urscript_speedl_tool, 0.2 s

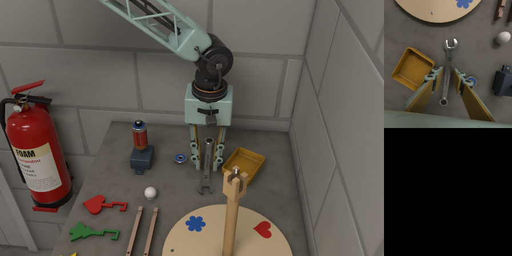R 44 732 770, 0 100 0, -99 0 10, 36. Base. Camera 756, 0 62 78, 100 0 0

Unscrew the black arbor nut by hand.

speedl(in_tool([-0.004, 0.001, -0.061, 0.00, 0.00, 0.00]), a=5)
rq_move(203)
set_base([0.000, 0.000, 0.00])
